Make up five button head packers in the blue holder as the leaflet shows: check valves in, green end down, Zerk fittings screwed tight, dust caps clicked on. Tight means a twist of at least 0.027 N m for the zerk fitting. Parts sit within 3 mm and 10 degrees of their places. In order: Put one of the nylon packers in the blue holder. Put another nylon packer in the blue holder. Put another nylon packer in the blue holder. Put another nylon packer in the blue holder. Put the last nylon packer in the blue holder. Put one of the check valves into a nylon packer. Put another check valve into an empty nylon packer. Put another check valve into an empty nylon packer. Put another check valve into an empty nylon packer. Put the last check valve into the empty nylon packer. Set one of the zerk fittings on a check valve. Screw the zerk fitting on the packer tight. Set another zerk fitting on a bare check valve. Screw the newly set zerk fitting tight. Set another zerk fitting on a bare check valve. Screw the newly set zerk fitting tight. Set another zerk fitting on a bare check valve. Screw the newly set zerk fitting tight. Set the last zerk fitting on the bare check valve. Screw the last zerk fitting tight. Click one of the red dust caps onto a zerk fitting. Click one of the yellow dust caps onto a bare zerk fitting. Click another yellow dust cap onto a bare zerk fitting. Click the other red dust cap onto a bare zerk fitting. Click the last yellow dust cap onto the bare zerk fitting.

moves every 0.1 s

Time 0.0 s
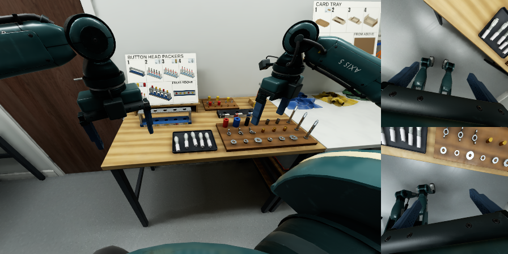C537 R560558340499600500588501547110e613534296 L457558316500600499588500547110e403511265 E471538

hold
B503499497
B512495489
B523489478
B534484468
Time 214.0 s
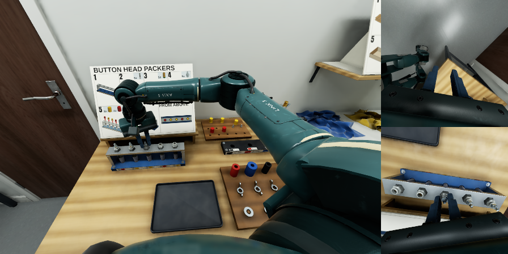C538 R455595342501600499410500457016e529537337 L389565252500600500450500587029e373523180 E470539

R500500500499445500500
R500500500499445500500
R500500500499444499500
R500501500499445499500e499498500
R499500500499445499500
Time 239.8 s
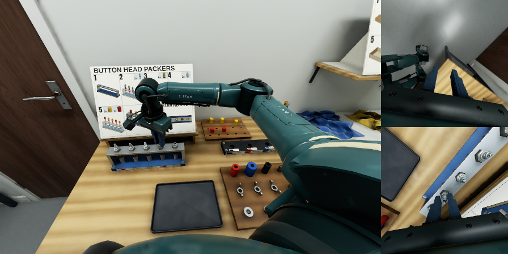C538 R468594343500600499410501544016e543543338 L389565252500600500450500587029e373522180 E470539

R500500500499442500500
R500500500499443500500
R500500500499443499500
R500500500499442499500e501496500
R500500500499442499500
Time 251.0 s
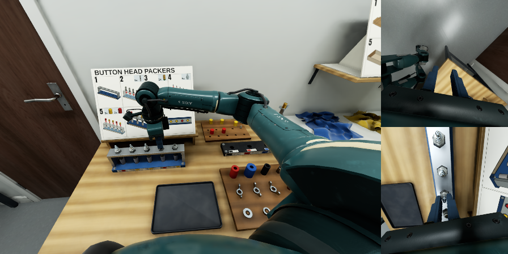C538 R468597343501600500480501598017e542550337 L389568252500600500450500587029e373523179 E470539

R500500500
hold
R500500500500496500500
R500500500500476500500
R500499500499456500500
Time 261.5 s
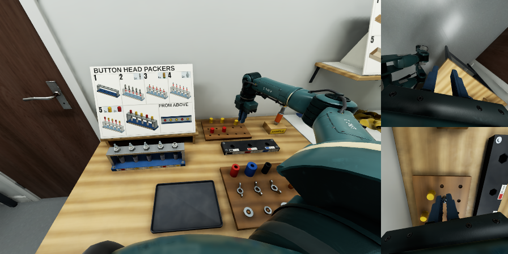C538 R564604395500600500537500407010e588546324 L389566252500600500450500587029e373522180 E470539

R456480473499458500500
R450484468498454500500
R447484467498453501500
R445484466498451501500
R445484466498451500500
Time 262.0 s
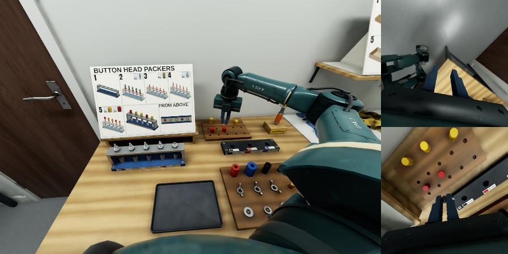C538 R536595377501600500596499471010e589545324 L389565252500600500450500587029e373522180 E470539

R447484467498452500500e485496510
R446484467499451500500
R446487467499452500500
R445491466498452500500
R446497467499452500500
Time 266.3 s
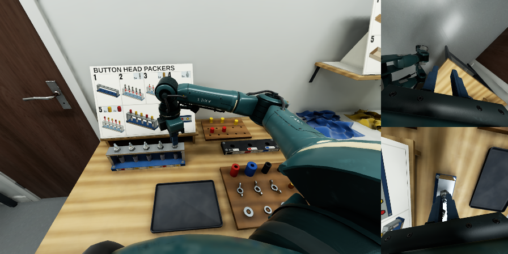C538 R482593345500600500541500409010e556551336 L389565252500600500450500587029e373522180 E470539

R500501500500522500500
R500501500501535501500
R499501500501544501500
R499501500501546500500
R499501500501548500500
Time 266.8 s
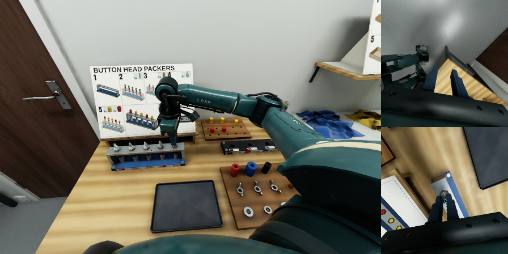C538 R482594345501600500477500403010e555553336 L389565252500600500450500587029e373522180 E470539

R499501500501548501500
R499500500501547501500
R499500500501546501500
R499501500501547501500
R499501500501547500500
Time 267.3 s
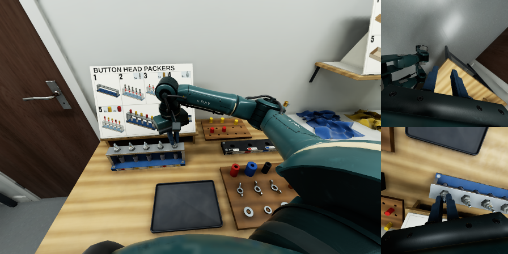C538 R483594345500600499409500458010e555555335 L389565252500600500450500587029e373522180 E470539

R499501500501546500500
R499500500501546501500
R499500500501547501500
R499501500501547500500
R499501500501546500500
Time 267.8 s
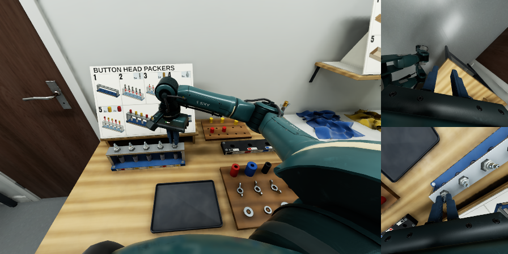C538 R482594345500600499410501544010e554558335 L389565252500600500450500587029e373522180 E470539

R499500499501547501500
R499500499501541501500
R499500500501528500500
R499501500500519500500
R499501499500516500500
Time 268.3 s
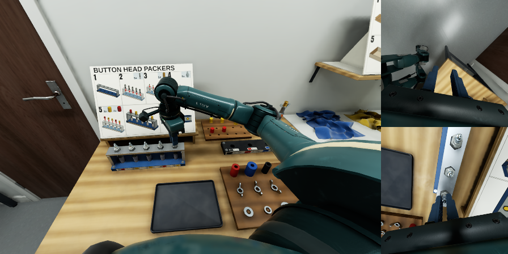C538 R483594345501600500455501589010e553560334 L389565252500600500450500587029e373522180 E470539

R499500499500515501500
R499501499500514501500
R499501499500515500500
R499501499500512500500
hold
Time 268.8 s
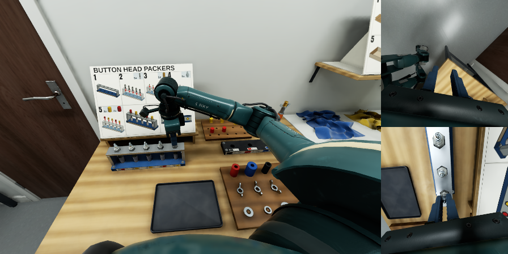C538 R482594345501600500482500598010e553561334 L389565252500600500450500587029e373522180 E470539

hold
R500500500500500500500
hold
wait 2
R500500500500500500514
R500500500500500500506
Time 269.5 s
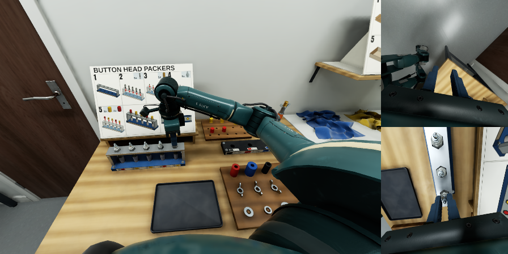C538 R483594345501600500483500599013e553561334 L389565252500600500450500587029e373522180 E470539

hold
R500500500
R500500500500499500500
R500500500500482500500e505485504
R500501500499459500500e508475506
R500500500499447500500
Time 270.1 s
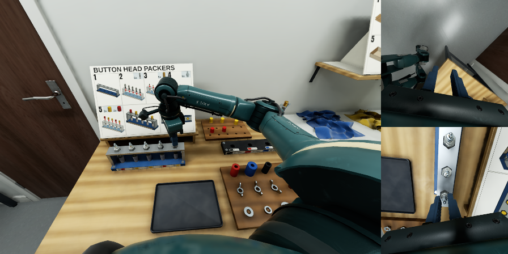C538 R482594345501600500454500589016e555555335 L389565252500600500450500587029e373522180 E470539

R500500500499444500500
R500500500499443499500
R500500501499443499500
R500500500498442500500
R501500500498443500500
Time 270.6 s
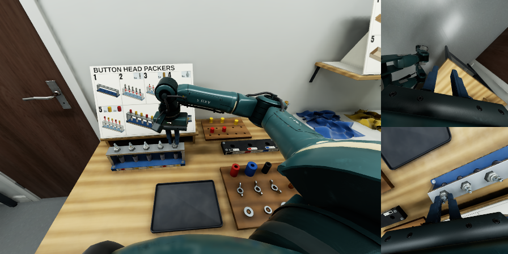C538 R482594345500600499400500501016e555553336 L389565252500600500450500587029e373522180 E470539

R500500500499443500500
R500500500500442500500
R500500500499442499500
R500500500499443499500
R500500500499443500500
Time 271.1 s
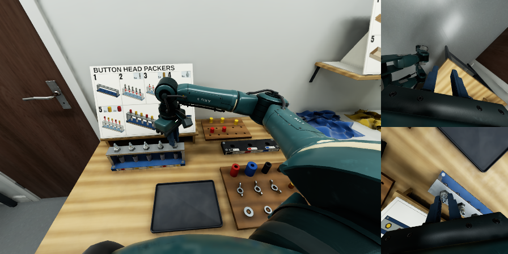C538 R482594345501600500453500412016e556551336 L389565252500600500450500587029e373522180 E470539

R501500500499443500500
R500500500499442499500
R499500500499442499500
R499500500499443500500
R501500500498443500500
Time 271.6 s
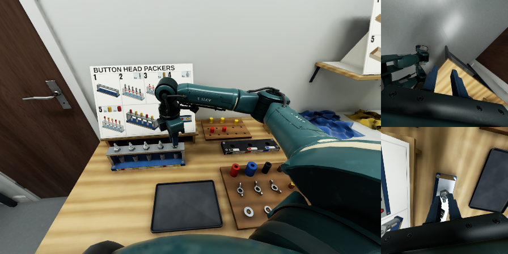C538 R482594345500600500556500417016e556549336 L389565252500600500450500587029e373522180 E470539

R501500500499442499500
R500500501499443499500
R499500500499442500500
R500500500499443500500
R501500500499442499500
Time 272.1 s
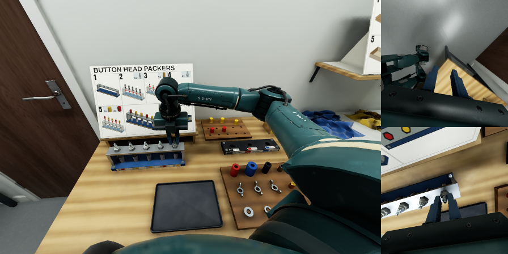C538 R482594345500600500599500511016e557548337 L389565252500600500450500587029e373522180 E470539

R500500500499443499490
R500500500499460499500
R500500500499483500500
R500500500500497500500
hold
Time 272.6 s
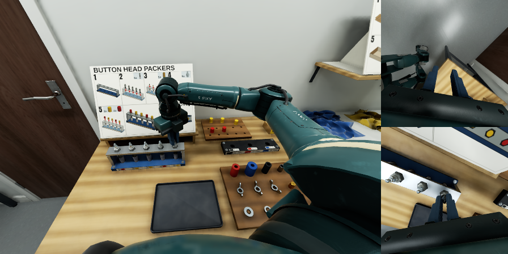C538 R482594345500600500576500565010e557547337 L389565252500600500450500587029e373522180 E470539

hold
R500500500500524500500
R500500500501548500500
R500500500501557501500
R500500500501558501500e501499500
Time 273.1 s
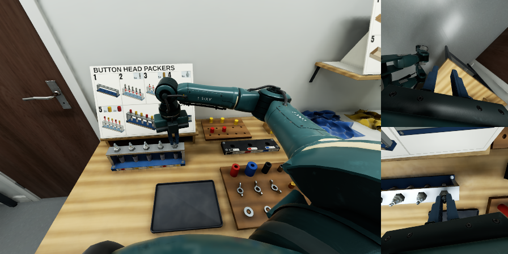C538 R482594345500600500599500512010e556548337 L389565252500600500450500587029e373522180 E470539

R500500500501558501500
R500499500501557500500
R500499500501558500500
R500500500502557500500
R500500500502558501500
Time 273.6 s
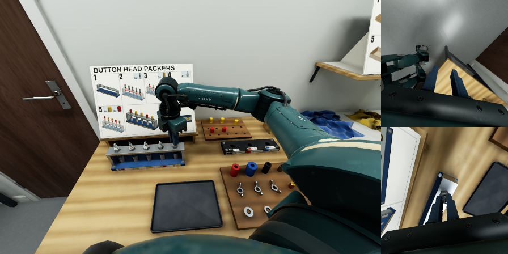C538 R482594345501600500557499418010e556548337 L389565252500600500450500587029e373522180 E470539

R500500500501557501500
R499500500501557501500
R499500500501557500500
R499500500501558500500
R500500500502558500500
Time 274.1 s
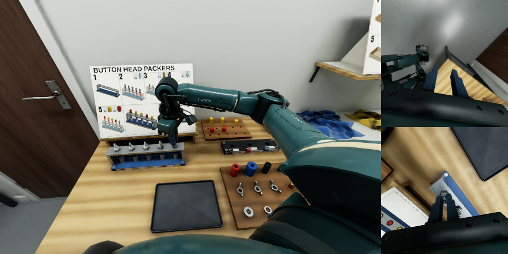C538 R482594345501600499454499411010e556551336 L389565252500600500450500587029e373522180 E470539

R500500500502558501500
R500500500501557501500
R499500500501558500500e499501500
R499500500501557500500
R499500500501558501500
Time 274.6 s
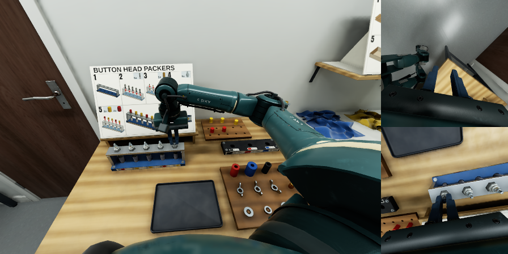C538 R482594345501600499400501500010e555552336 L389565252500600500450500587029e373522180 E470539

R500500500502558501500
R500500500501558500500
R500500500501557500500
R500500500501557500500
R499500500501554501500
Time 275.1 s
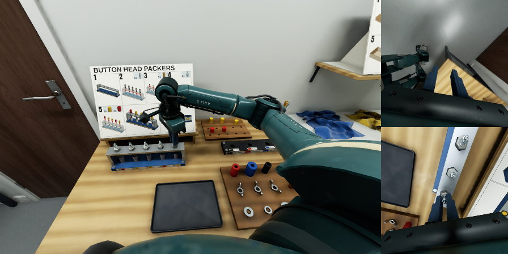C538 R483594345500600500454501589010e555555335 L389565252500600500450500587029e373522180 E470539

R499500500501534500500
R500500500500512500514
R500500500500501500506
hold
hold
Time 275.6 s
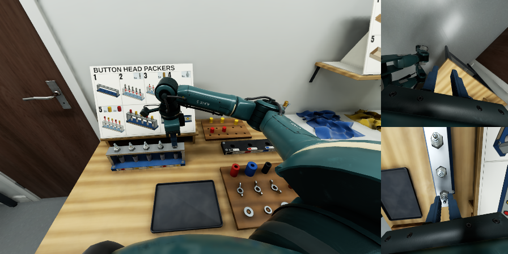C538 R482594345501600500483501598016e555556335 L389565252500600500450500587029e373522180 E470539

R500500500500496500500
R500500500500476500500
R500500500499454500500
R500500500499444500500
R500500500499443499500
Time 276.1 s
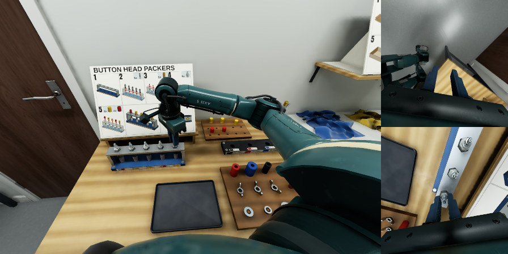C538 R482594345500600500432500573016e555555336 L389565252500600500450500587029e373522180 E470539

R500500500499442499500
R500500500499443500500
R501500500499444500500
R501500500499443499500
R500500500499442499500
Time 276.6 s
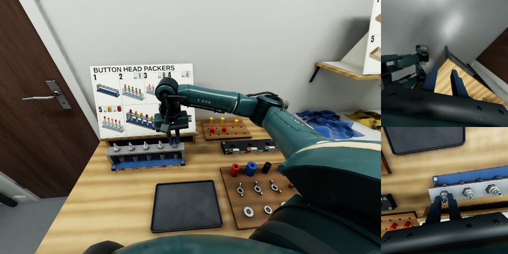C538 R483594345500600500403500474016e556552336 L389565252500600500450500587029e373522180 E470539

R499499500499442500500
R500500500499442500500
R501500500499442499500
R500500500499442499500
R500500500499443500500
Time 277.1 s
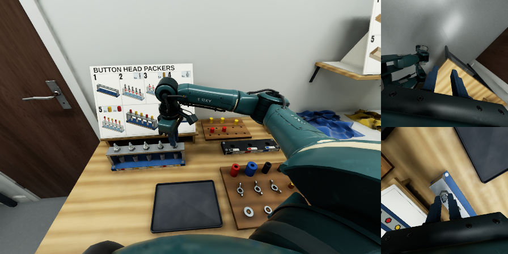C538 R483594345500600500468500405016e556550336 L389565252500600500450500587029e373522180 E470539

R500500500498442500500
R500500500499442499500
R499500500499443499500
R500500500499443499500
R500500500499442500500
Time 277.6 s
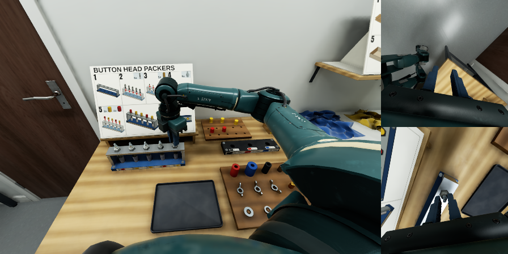C538 R482594345501600500577499436016e556549337 L389565252500600500450500587029e373522180 E470539

R500500500499442500500
R500500500499444499500
R500500500499442499500
R500500500498442499500
R500500500499447499490
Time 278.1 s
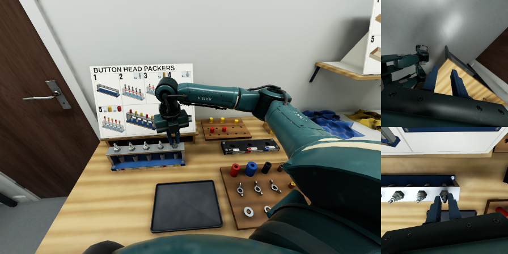C538 R482594345501600500592500540016e556547337 L389565252500600500450500587029e373522180 E470539

R500500500499468500500
R500500501500488500500
R500500501500498500500
hold
hold
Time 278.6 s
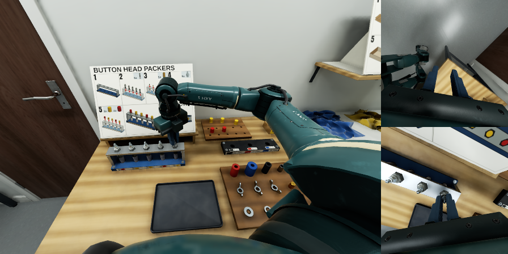C538 R482594345500600499576500564010e556547337 L389565252500600500450500587029e373522180 E470539

R500500500501525500500
R500500500501549500500e500499500
R500500500501557501500
R500500500501557501500
R500500500501556501500
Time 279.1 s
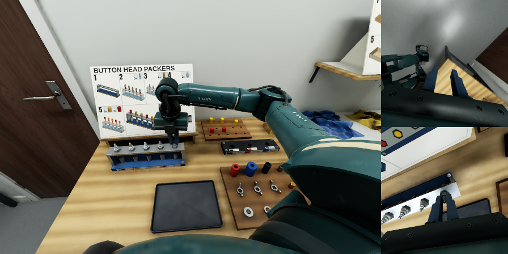C538 R482594345500600499598500480010e556548337 L389565252500600500450500587029e373522180 E470539

R500500500501558500500
R500500500502558500500
R500500500502558500500
R500500500501557501500
R500500500501557501500
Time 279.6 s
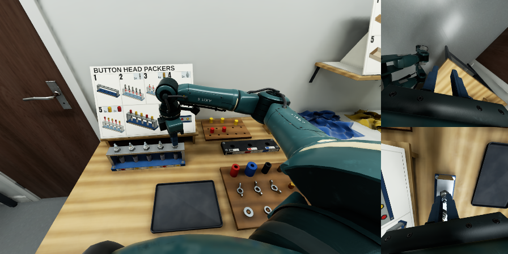C538 R483594345500600499527499404010e556550336 L389565252500600500450500587029e373522180 E470539

R500499500501557500500
R499499500501558500500e500501500
R499500500502558500500
R500500500502558500500
R500500500501557501500
